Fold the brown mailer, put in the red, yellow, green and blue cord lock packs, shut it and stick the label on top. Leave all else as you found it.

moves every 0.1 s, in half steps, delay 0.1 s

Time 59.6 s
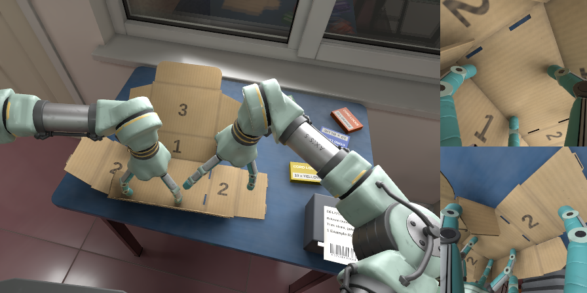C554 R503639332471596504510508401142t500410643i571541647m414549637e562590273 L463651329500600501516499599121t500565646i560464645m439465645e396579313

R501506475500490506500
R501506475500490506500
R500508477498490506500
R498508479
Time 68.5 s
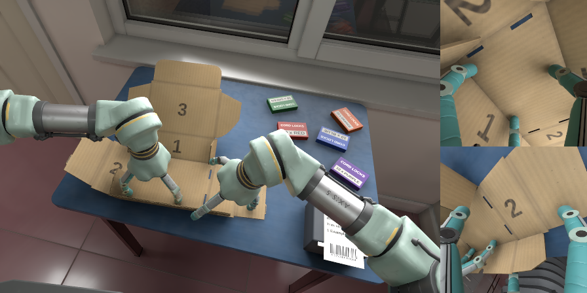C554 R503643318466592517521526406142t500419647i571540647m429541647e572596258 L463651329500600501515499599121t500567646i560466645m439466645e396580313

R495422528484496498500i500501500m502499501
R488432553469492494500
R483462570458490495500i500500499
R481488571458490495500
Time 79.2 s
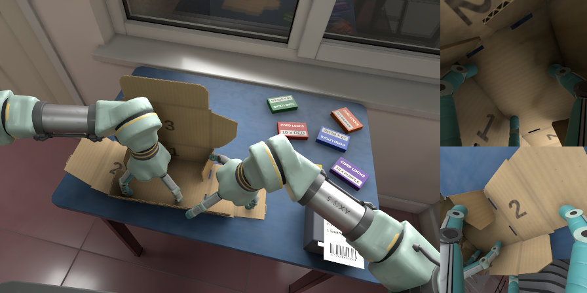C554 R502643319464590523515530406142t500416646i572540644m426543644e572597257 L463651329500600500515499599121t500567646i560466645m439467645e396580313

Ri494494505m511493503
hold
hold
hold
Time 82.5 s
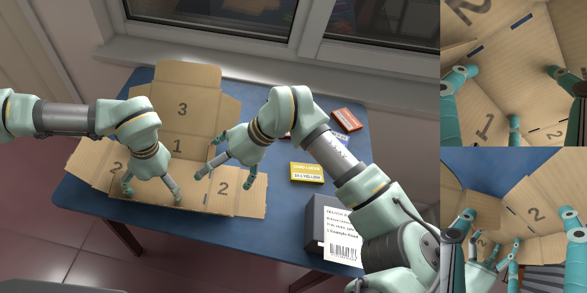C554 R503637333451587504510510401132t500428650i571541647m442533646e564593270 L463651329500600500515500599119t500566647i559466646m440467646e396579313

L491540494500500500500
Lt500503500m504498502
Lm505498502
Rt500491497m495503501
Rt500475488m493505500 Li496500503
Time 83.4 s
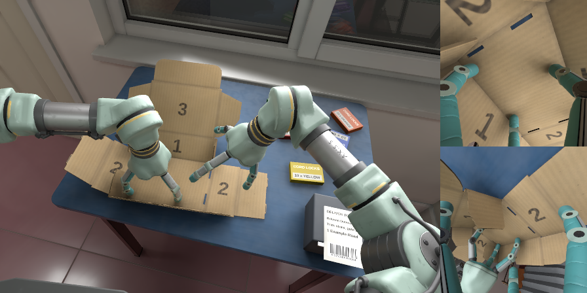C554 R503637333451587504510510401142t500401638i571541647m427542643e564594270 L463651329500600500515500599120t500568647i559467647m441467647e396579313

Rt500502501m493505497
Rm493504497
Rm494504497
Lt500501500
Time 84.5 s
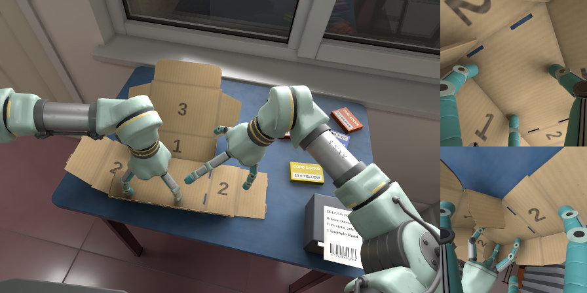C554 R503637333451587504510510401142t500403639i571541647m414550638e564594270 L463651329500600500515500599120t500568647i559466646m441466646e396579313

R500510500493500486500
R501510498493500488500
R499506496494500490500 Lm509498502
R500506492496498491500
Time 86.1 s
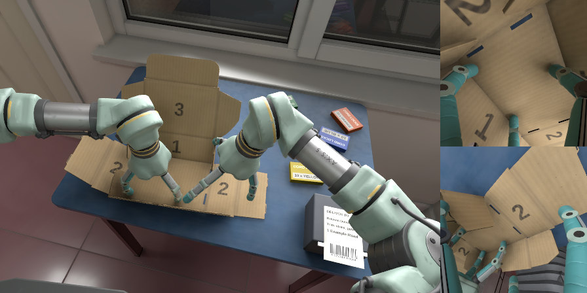C554 R503640325467594503515508401142t500398635i571541647m414550638e565591269 L463651329500600499515501599120t500568646i559466646m441466646e396579313

R494516467506496491500 Lt500500501
R496520468507496489500
R496524470507498489500 Lm512499502
R497524474506498491500 Li489501503m512499503
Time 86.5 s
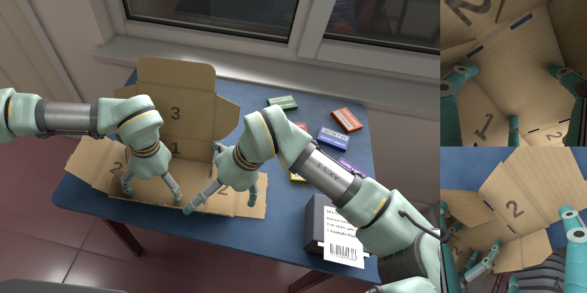C554 R503641321470595508517514402142t500397634i571541647m414550638e568591265 L463651329499600499515501599120t500568646i559466647m441466646e397579313

R496522482504500495500
hold
Lt500499501i489501502m513499502
hold
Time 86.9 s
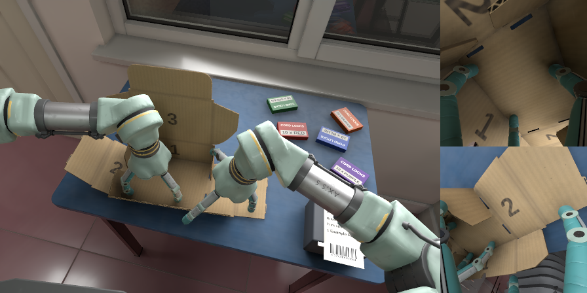C554 R503643318473595514518520404142t500397634i571541647m414550638e570593263 L463651329500600499515501599120t500568646i559466647m441466647e396579313

hold
R499514496496498501500 Li488501502
R498520491497498503500
R499524489498496506500
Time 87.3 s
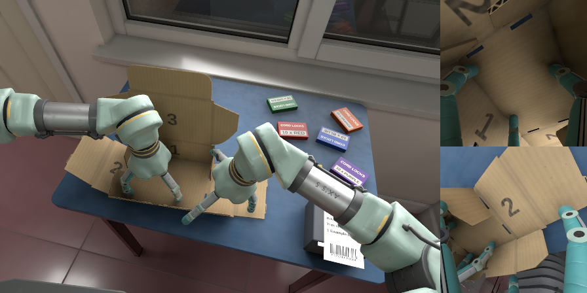C554 R502643318473595515518520404142t500397634i571541647m414550638e570593262 L463651329500600500515500599120t500567647i559466646m441466647e396579313

R498528491498496508500 Lm514499502
R500530494497496510500
R499534496495498509500i499500500 Lt500498500i487501502
R499534496495500509500i498499500 L491540494
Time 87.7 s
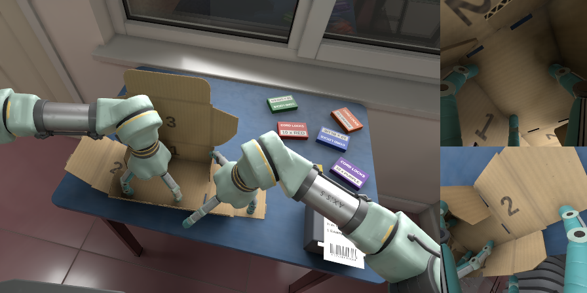C554 R502644317470594518519524405142t500397635i572542646m414550638e571594260 L463651329500600500515500599119t500568647i559466646m441466647e396580313

Ri497498501
Ri497497501 Lm512500502
Ri496496503 Lm511501502
Ri495496504 Lt500497501i489501503m509502502
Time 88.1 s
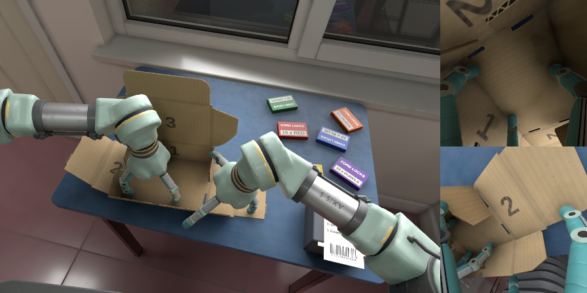C554 R502645317471594518519524405142t500397634i572542645m414550638e571595260 L463651329500600499515501599117t500568646i558467646m445464647e396580313

hold
Ri499499501m511493507 Li489500503
R499534498m510494506 Lm507503502
Ri498499500m520488510 Lm506503502
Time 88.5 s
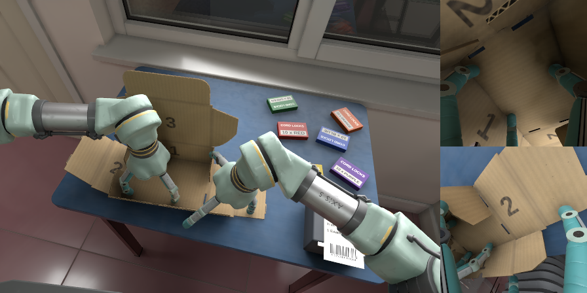C554 R502644317471594518519524405142t500397634i571541647m419547641e571594260 L463651329500600499516501599117t500568647i557467647m446464647e396580313

Rm518489508 Li490500502m505504501
Ri497498501m517490506
Ri497497502m513493503 Lm504504501
Ri496497503m513493502 Lt500496501i491499502m503505502
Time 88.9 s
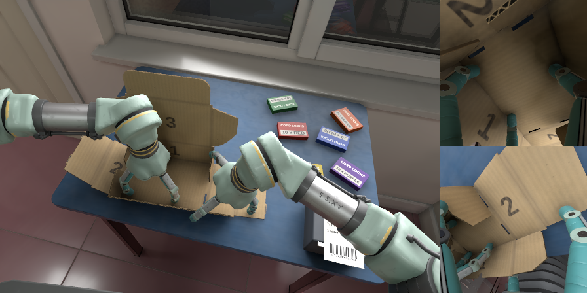C554 R502645317471594518519524405142t500397634i572542646m436537649e571594260 L463651329500600499516501599117t500568647i557467647m445464646e396580313

Ri496496504m514492502 Lm502505502
Ri494496504m514492501 Lm502506502
Li492499502m501506502
Lt500495500
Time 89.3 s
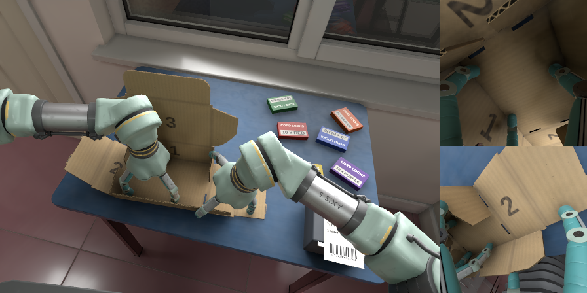C554 R502644317471594518519524405142t500397634i571541647m452528651e571594260 L463651329500600499516501599117t500568647i557467647m445465646e396579313

Lm500506502
Li493498502
Lm499507502
Ri500500499m502498497 Lt500496501i494498502
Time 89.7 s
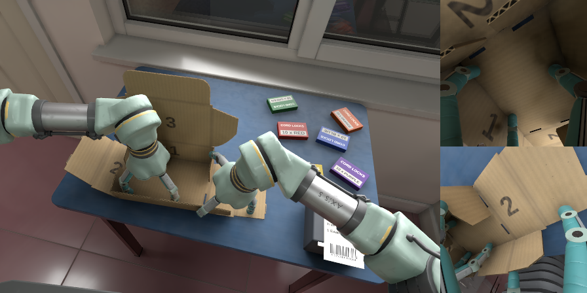C554 R502644317471594518519524405142t500397634i571541647m454527651e571594260 L463651329500600499516501599116t500567646i556467647m445465647e396580313

Ri500501498m512492498 Lm498507502
Ri501502497 Li495497502
Ri499500499 Lm497507501
Ri497500501 Li496497502
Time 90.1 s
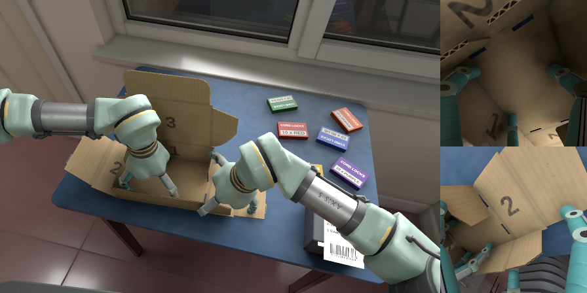C554 R502645317471594518520525405140t500396634i573542644m460523650e571595260 L462651329500600499517501599116t500567647i556467647m444466647e396580313

Ri494498505 Lm496507501
Ri492497506m505497500 Li497497501m496507500
Lm495507500
Li498496501
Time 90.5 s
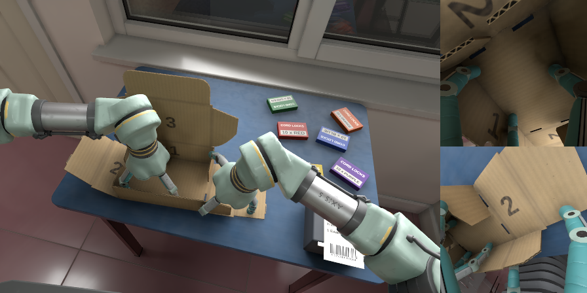C554 R502645317471594518520524405137t500397634i572541646m462523650e571594260 L462651329500600499517501599116t500567647i556467647m444466647e396579313

Lm494508500
Li499496501
hold
Li500496501m496506501
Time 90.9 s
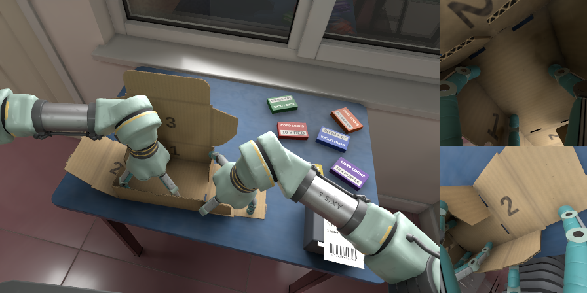C554 R502644317471594518520524405137t500397634i571541647m462523650e571594260 L463651329500600499517501599117t500567647i556467647m441468646e396579313

Lm497505501
Li500496501m498504501
L497530495t500497501m499503501
R499534496492500512500 L497510497i501496501m500503501
R500534494 L497482497m500502501
R498536491491500510500 L495450496501500498500m501502501
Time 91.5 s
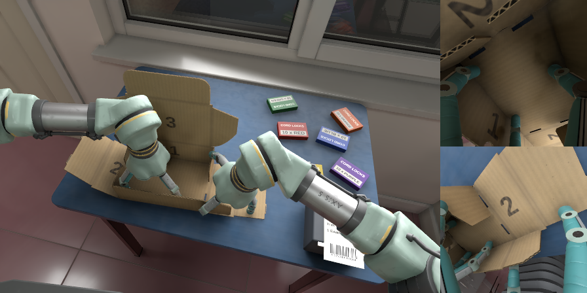C554 R502645317471594518520524405137t500396634i571541647m462523650e571594260 L463651329499600499516501599117t500566647i556467647m439470647e396579313

L493410494504512499500t500498500i501498500
L493374488511532499500t500502500i501502500m502497500
L491370481516558500500t500503499i501503499m502496499
L486382475522584502500m502496499
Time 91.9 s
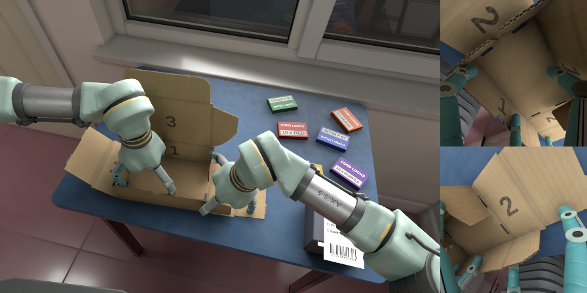C554 R502645317472594517520523405137t500395633i571540647m463522650e571594260 L461638328500600502525498597117t500565647i558464648m441470647e394571313

L466410480522604502500m501496499
L435440495518614501500m500498500
L404464509514618502500
R497534495492500512500 L383480520510618501500
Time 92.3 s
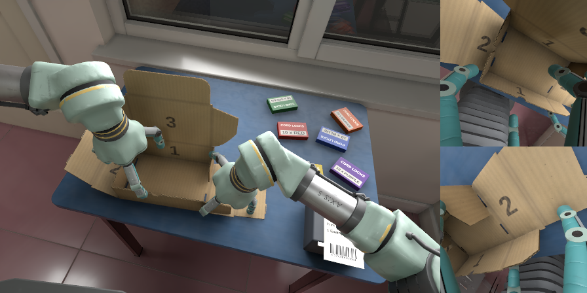C554 R502645316472594517520523405137t500395633i571540648m463522650e571594260 L455624326504599513572488569118t500567646i558466647m442466647e386557311

L371488525508620500500
L366492528506620500500
L364498529505606491500
L365506530501580475500
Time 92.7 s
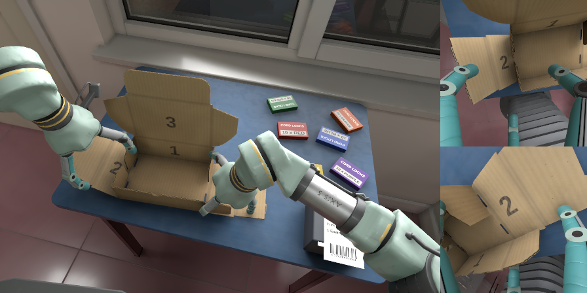C554 R502645316472594517520523405137t500395633i571540647m463523650e571594260 L435621330513598512598486510119t500567646i559466647m442466647e363554307

L367514530493550459500
L374522528487528447500
L387524527486514446500
L402522523486506451500
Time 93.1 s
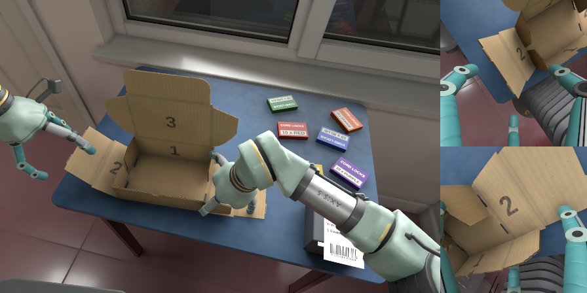C554 R502645316472594517520523405137t500395633i571540647m463523650e571594260 L413624334540591501590460482119t500567646i559466647m442466647e332567294

R500534494 L424518521488504459500
L444512516491502471500
L464508509495502480500
hold
